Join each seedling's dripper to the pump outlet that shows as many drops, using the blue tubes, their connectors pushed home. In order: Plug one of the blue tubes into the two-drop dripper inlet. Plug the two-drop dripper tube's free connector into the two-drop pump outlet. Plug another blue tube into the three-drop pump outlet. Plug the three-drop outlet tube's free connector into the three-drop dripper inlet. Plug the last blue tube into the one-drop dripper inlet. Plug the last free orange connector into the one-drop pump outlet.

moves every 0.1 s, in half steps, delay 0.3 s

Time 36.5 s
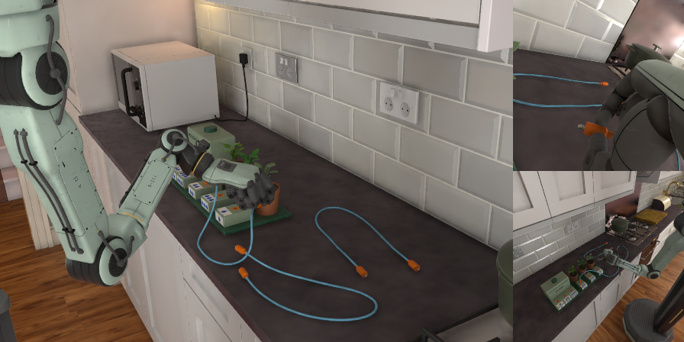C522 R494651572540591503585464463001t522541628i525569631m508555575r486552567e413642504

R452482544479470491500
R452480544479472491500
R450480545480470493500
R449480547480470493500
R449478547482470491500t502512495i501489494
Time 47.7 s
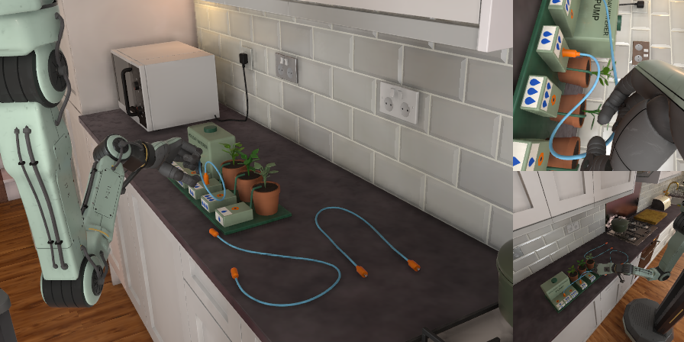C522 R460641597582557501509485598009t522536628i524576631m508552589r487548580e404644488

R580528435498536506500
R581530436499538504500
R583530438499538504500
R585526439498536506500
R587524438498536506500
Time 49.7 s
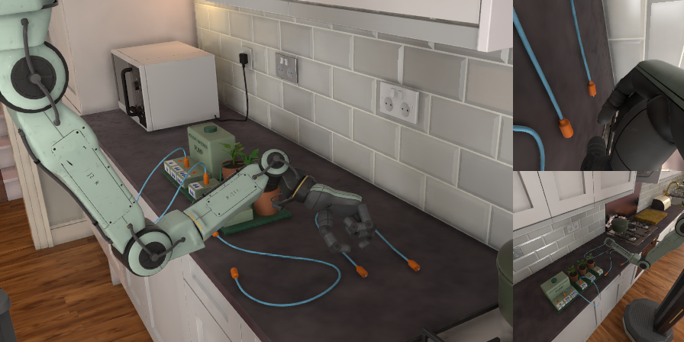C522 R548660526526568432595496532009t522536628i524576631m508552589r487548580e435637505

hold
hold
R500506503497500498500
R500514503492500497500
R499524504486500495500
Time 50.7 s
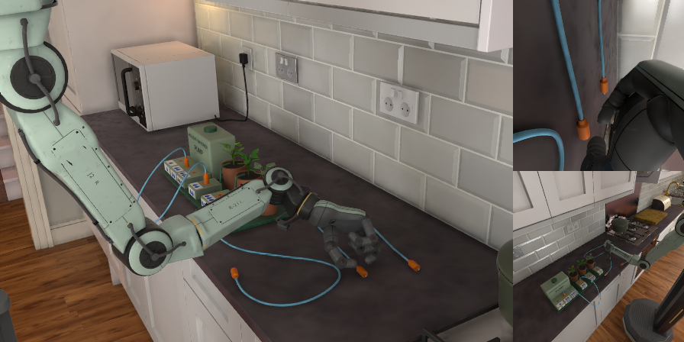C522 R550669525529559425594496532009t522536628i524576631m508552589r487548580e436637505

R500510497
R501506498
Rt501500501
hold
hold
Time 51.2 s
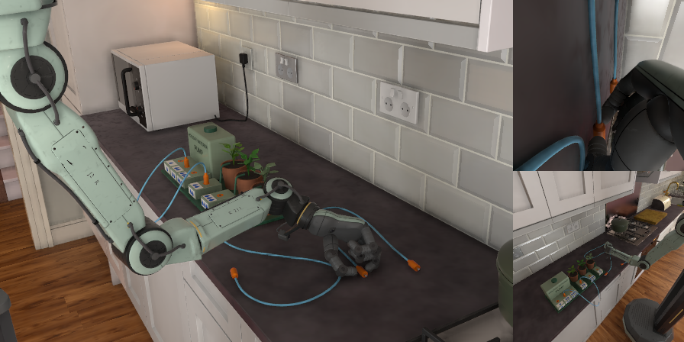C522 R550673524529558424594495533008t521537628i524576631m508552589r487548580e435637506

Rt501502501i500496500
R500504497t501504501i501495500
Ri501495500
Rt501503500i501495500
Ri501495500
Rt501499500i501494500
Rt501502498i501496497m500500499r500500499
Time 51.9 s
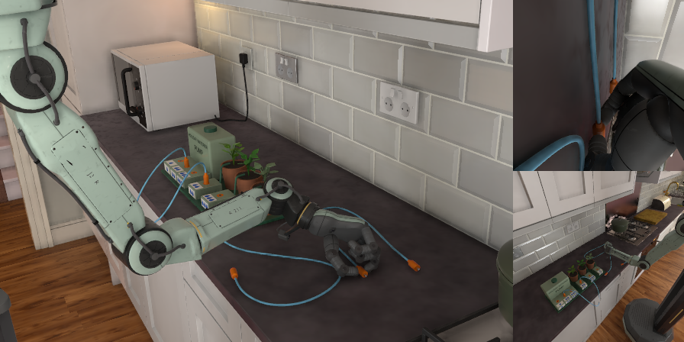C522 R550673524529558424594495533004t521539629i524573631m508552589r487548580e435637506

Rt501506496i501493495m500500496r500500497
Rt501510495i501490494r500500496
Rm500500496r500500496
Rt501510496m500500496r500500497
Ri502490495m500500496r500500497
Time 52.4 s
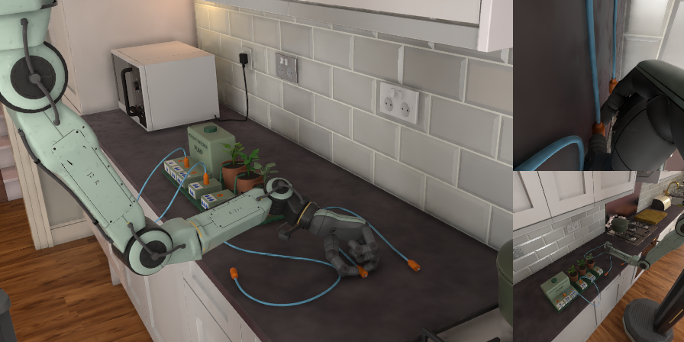C522 R550673524529558424594495532001t522540628i524570630m508552588r487548578e435637506

Rm500500496r500501497
hold
Rm500500496r500501497
R500500500
R500492500m500501497r500501497
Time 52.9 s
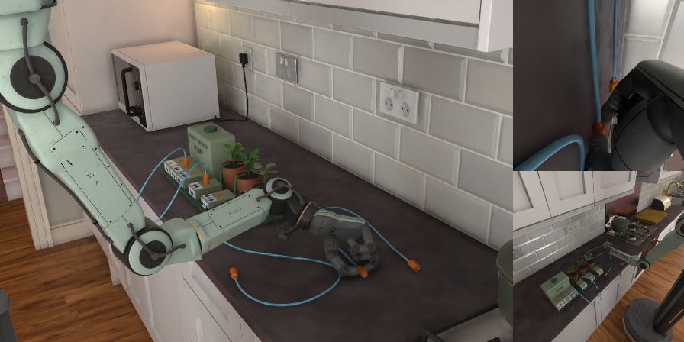C522 R550673524529558424594495533001t522541628i524570630m508552581r487549573e435637506

R491474506
R477452517503500500500t501507498i501493497m500502499r500501498
R458450536509500502500t501504499i501495498m500501499r500502498
R436468554515500504500
R420484565521502506500t501506497i501494497r500501500
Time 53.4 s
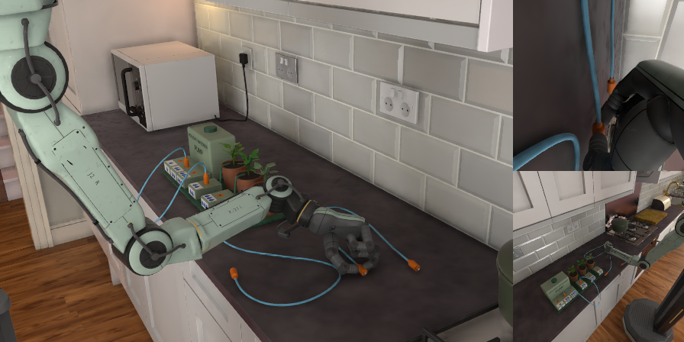C522 R549670525529558424594495533001t522541628i524570630m508553576r486550569e435637506

R417486570528506506500t501507497i501493497
R418482568532510507500t501508496i502492496
R419478564534512505500t501509496i502490495
R420476562536514505500t501510496
R421474563536514505500
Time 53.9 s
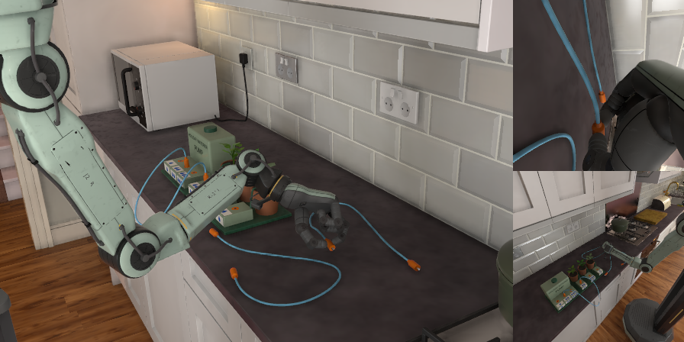C522 R530662542526573436595492530002t522541628i524570631m508554575r486552567e427639507

R421472563535514504500t501510495
R421472563536514502500
R420472562536516502500
R419472564536516502500
R419472564536514502500
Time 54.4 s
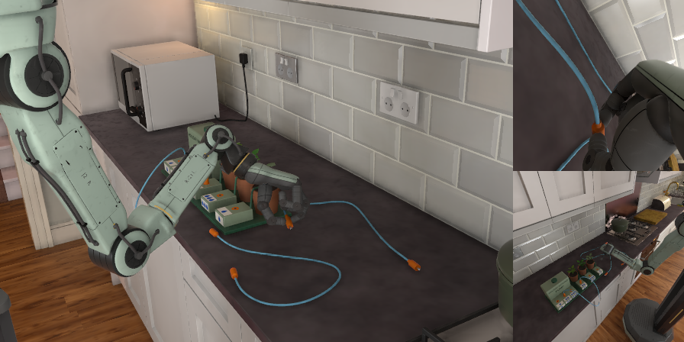C522 R510656558518589459598488517002t522541628i524570631m508554575r486552567e423639509

R419470564536514502500
R417470565536516502500
R417470565536516500500
R417472565536516500500
R419472566536516500500
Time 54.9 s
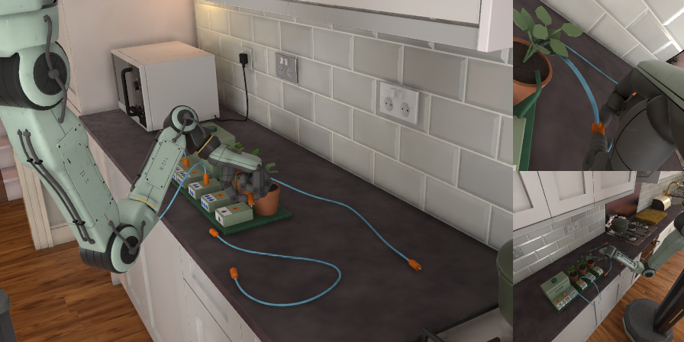C522 R487649576515598489599485499002t522541628i524570631m508554575r486552567e417639512

R421472568533516500500
R423476572533516500500
R427480575534516498500
R432484582535516497500
R439492587532516497500
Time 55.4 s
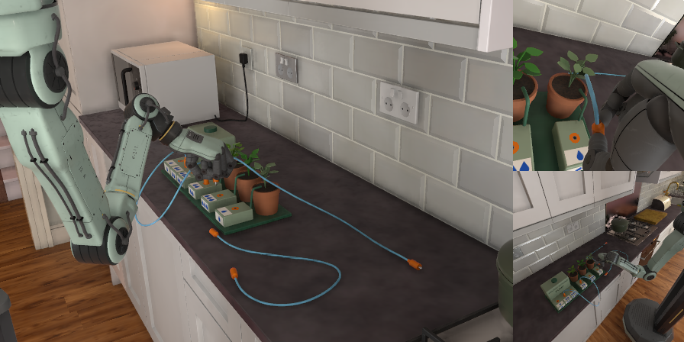C522 R465641596517597519597487479002t522541628i524570631m508554575r486552567e411638518

R447498593528518496500
R456504600525516497500
R464510603520514497500
R472514599513510500500
R481516594507506500500
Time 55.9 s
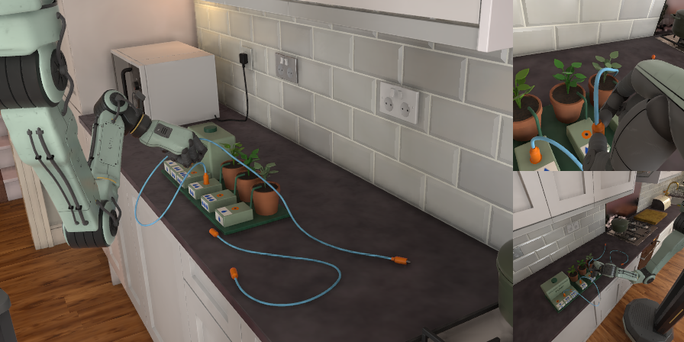C522 R448637620526586543591493460002t522541628i524570631m508554575r486552567e404634529

R488516584503504502500
R493514568
R496510548
R498506526
R499502512
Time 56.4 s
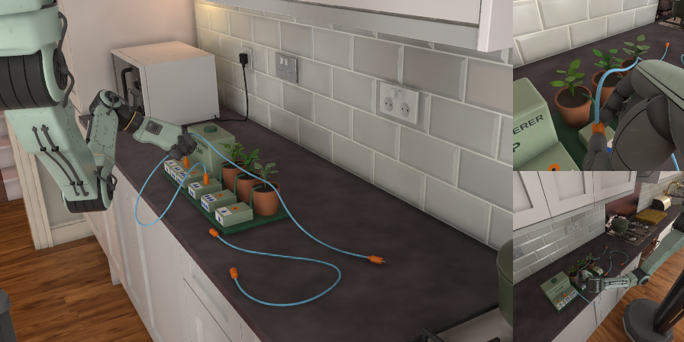C522 R441641647531581549587496450002t522541628i524570631m508554575r486552567e400621548

Rt501509496
R502500501t500506498i501493497
Rt500504499i501495498
Rt500504498
hold
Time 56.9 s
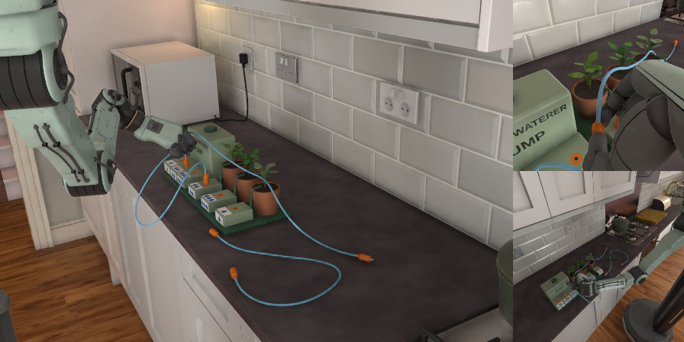C522 R440642654531581549587497451002t522541628i524570631m508554575r486552567e399616554

R501510498e500512500
R501526498e500528500
R500540500e500540500
R500544500e498544499
R500542500e500544500
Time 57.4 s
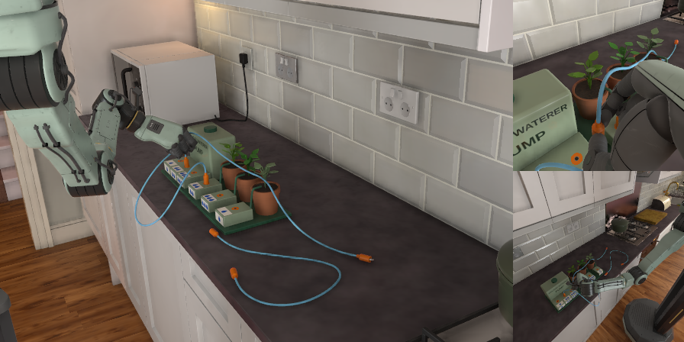C522 R440643654530581550587497451002t522541628i525569631m508554575r486552567e399617554

R500532500e500538500
R500516500
hold
hold
hold
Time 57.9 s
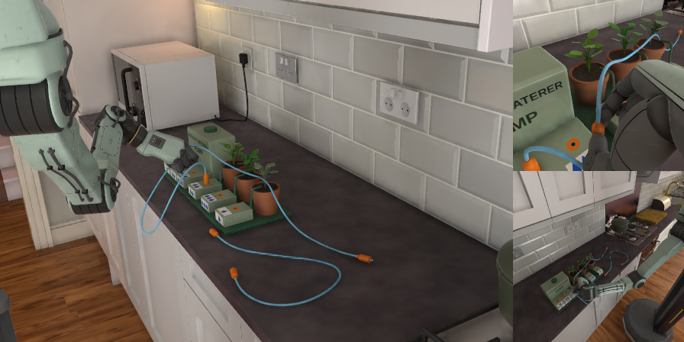C522 R440654654531581550587497451002t522541628i525569631m508554575r486552567e399628554

hold
R505504506t501506498i501493497m500500501
R509506514t501509496i501490495
R515508527t502510496
R520514533i502490495
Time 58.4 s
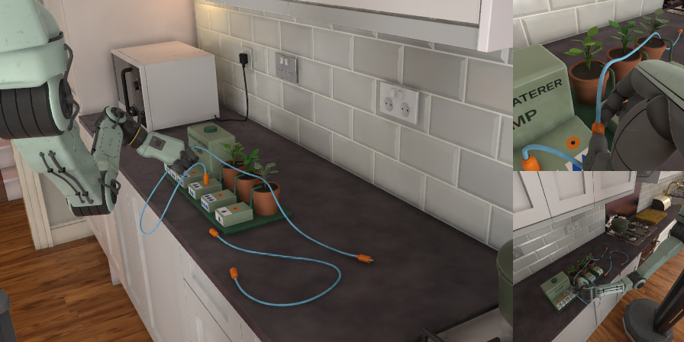C522 R440655654531581550587497451002t522541628i525569631m508554575r486552567e399628554

R519516532t501511495i502489494
R513516523t502514494i503487493
R506514512500502500500t502513494m500500499
R500514503500508500500t502510496i502490495
R499510502500516500500
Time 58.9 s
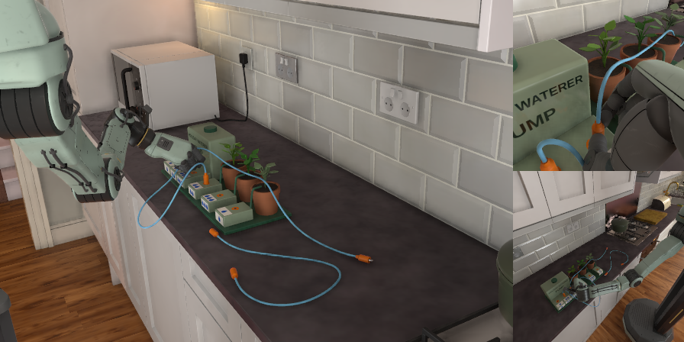C522 R444658662531581549587497451002t522541628i524569631m508554576r486552567e401623559

R499510502499524502500
R499510502499524502500t501512495i501488494
R499510502499520502500t502514493i502486492
R500510500499512502500t502516492i502484491
Rt502518491i502482490
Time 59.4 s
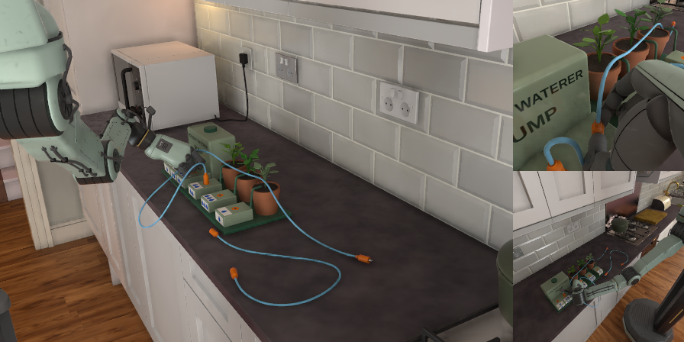C522 R445661663538581544578497438002t522541629i525569631m508554575r486552567e400611568

Rt503520490i500481488
Rt503521489i500480487
Rt503522488
Rt503522488i504479487
R500508500498494499500
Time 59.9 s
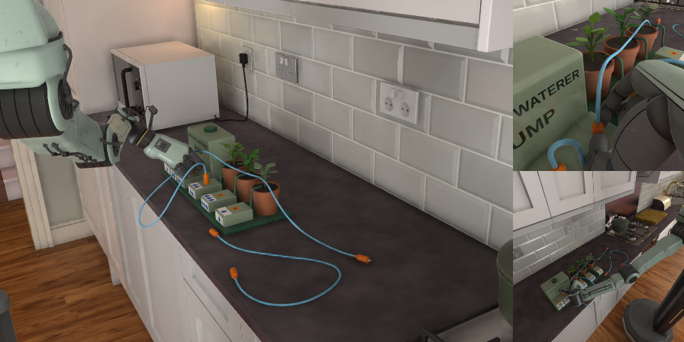C522 R445661663540581542575498434002t522541629i525569631m508554575r486552567e400606571

R501512498500484497500
R501514498501478498500
R501516498500472500500
R503514500498466499500
R503514500498472499500
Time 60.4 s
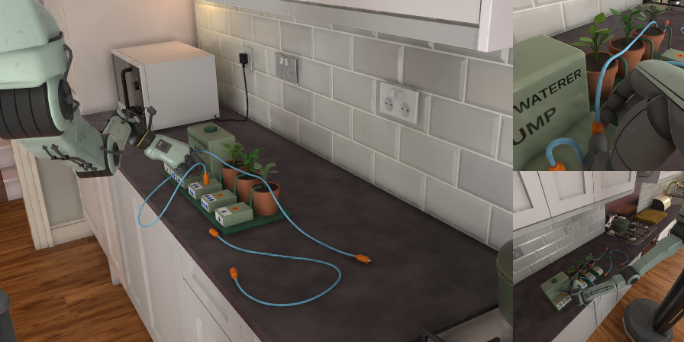C522 R445661663537581545579497439002t523541629i524569631m508554575r486552567e400611568

R503514500498486499500
hold
hold
R500508500500500500500
R500502500t501516492i503485491m500499503r500498503
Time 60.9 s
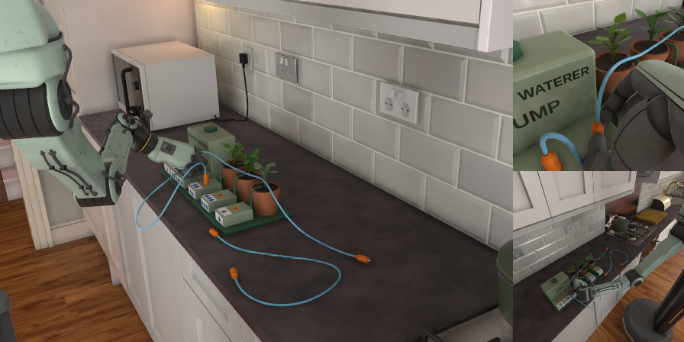C522 R445661663528581552590497457002t523541629i524569631m508554575r486552567e402624558

R500500503499500504500t500505497i501498496m500498509r500497508
R501498506500500507500t500496500i500507499m500501509r500499508
Rt500495501i499508500m500500510r500498508
Rt500494501i499507501r500499505
Rt500496500i499503500
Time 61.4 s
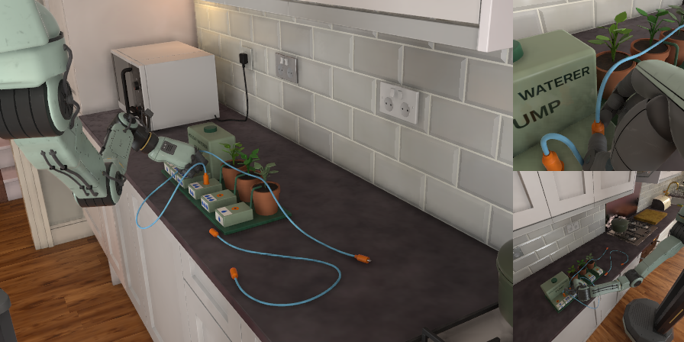C522 R445661663526581552590499456001t522541628i524570630m508552582r487549573e402625558

Ri499500500
Ri500499500
hold
Rt500502500i500498500
Rt500505500i501495500
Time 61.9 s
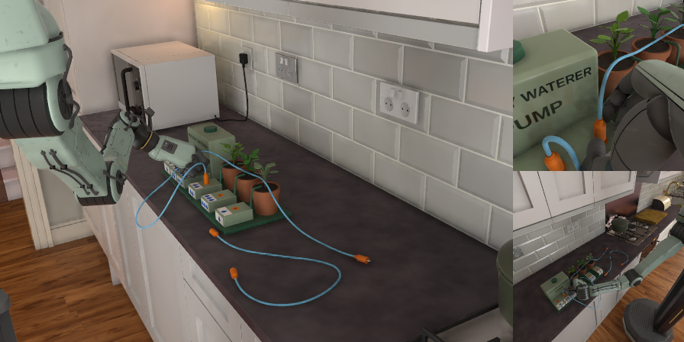C522 R445661663525582552590500457011t522535629i523578631m508553589r487549579e402624558

Ri501495500
Ri500498500
Rt500502500i499501500
hold
Rt500502500i500501500
Rt500503500
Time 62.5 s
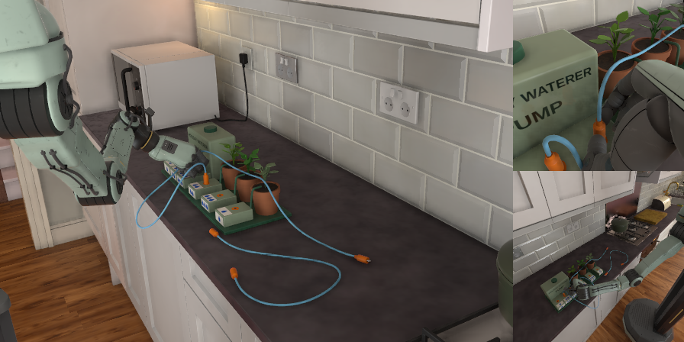C522 R445661663525582552590500457005t522539629i524573631m508553589r487549579e402624558

Rt500504500
Rt500504500
Rt500500499i500498499
Rt502507495i502490495m500500498r500500498
Rt502515491i503483491m500499496r500500496
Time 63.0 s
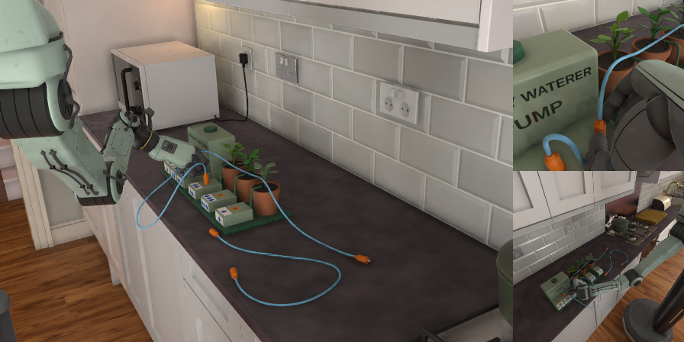C522 R445661663525582552590500457002t522542629i524575631m508553589r487549579e402624558

Rt503520489i504481489
Rm500500496r500500497
Ri504482490m500500496r500500497
Rm500500496r500500497
Ri504481490m500500496r500501497
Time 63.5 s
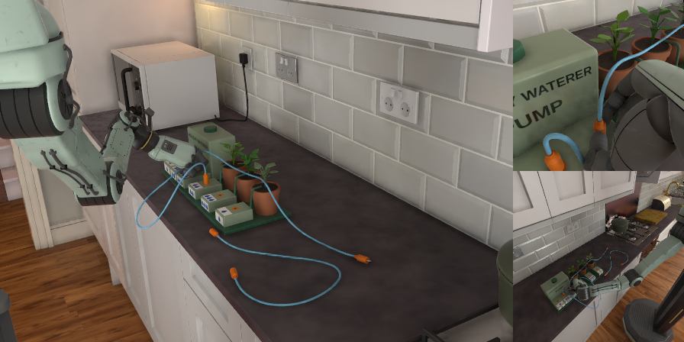C522 R445661663525582552590500457000t522543628i524572630m508552586r487549576e402624558

Rt503521488m500500496r500501497
R500504500
R498516499498500496500i504481489m500501497r500501497
R498524499500498493500
R500528500
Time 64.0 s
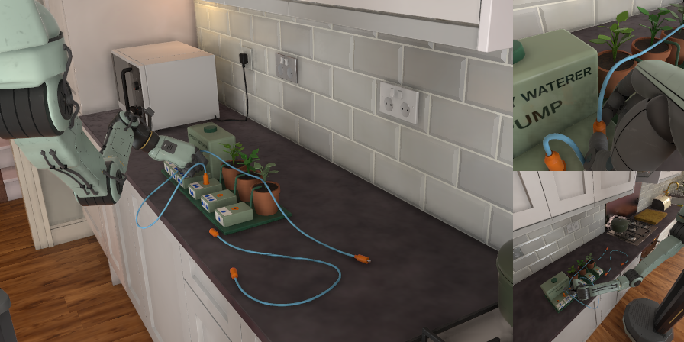C522 R445661663525582552590500457000t522543629i524571630m508552579r487549571e402624558

R502526501498500499500m500501499r500501499
hold
hold
R502516501
hold
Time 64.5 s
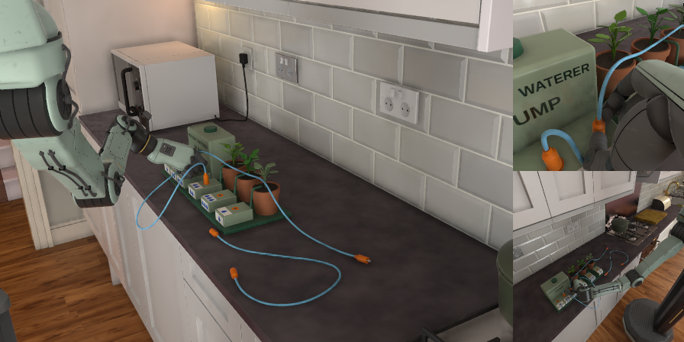C522 R444662663528580553590497457001t523543628i524571630m508553576r486551568e402625557

R502514501i504481489
R502506501t501513493i502488493m500499504r500499503
R502500501t500502498i501498498m500499507r500497508
Rt500495500i500503500m500498510r500498507
Rt499494501i499504501m499499509r500499507
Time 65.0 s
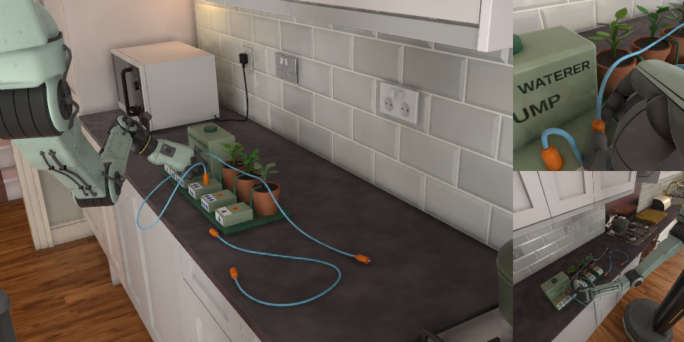C522 R444663663528580553590497457001t523543628i524571630m508554576r486551568e402625558

Ri499504501m499500507r500500505
Rt500496501m500500503
Rt500498500i500500499m500501501r500500502
R500500497t500498500i500500499
R496498489
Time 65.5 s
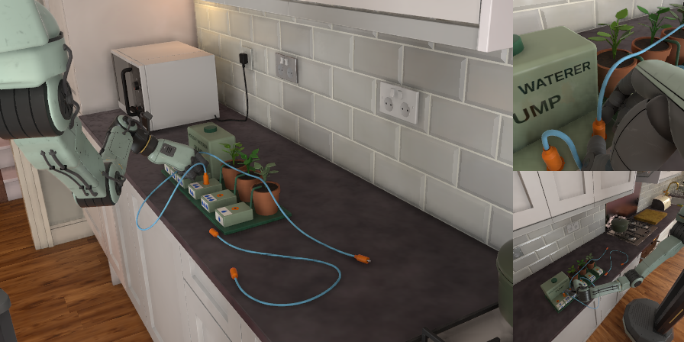C522 R445663663528581552590497457008t522537629i523576631m508552589r487549579e402625558

R487492477i500500501
R477478457498500499500
R475462441495498496500
R483444434493494492500t500501500
R497430435492492491500
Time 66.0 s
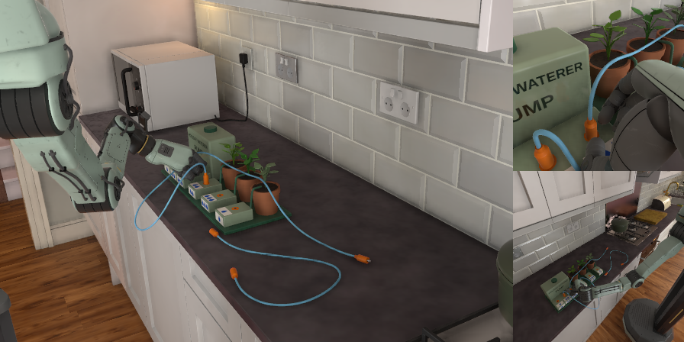C522 R443661660528581552590497457010t522535629i524576631m508553589r487549580e401627555

R515424434488488489500
R534426433487482485500t500501500
R554434433486476482500
R570444435487474480500
R580456438486476479500
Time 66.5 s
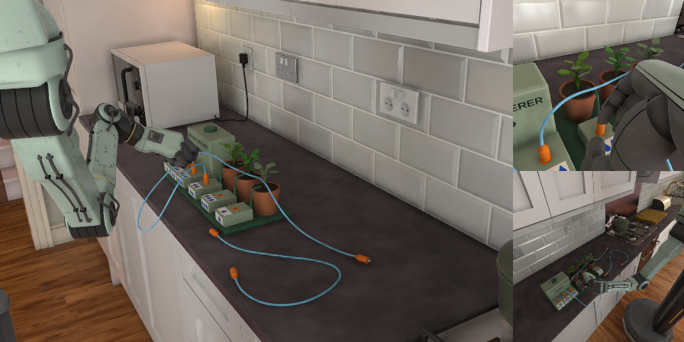C522 R442644642529582548593487466009t522536629i524576631m508553589r487549580e400637543

R586464440484476478500
R590470445480478480500
R591474446476482479500
R589478450472486481500
R588482451468490483500
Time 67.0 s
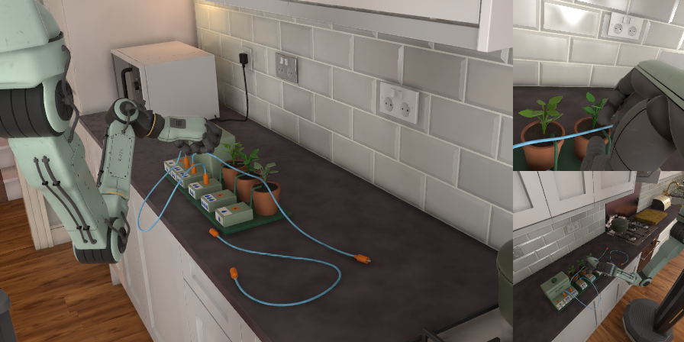C522 R462631624533583544594467492009t522536629i524576631m508553589r487549580e407646529

R588482451468490483500
R589484450468490486500
R591488446468492489500
R592494445469490491500
R591502444468490493500
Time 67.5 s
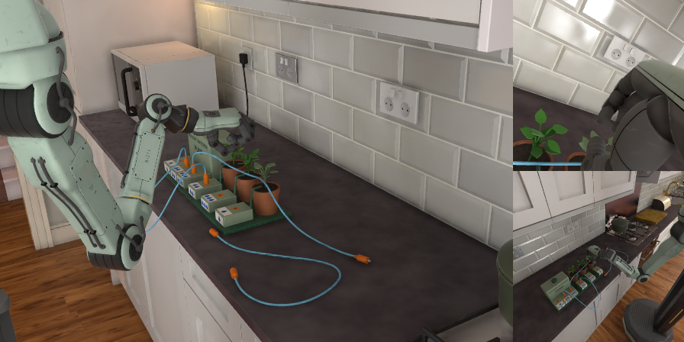C522 R487626609542587524587454516009t522536629i524576631m508553589r487549580e416647525

R588508441469488494500
R585516439470486497500
R583524438468486499500
R580534438467486500500
R575540439467484500500
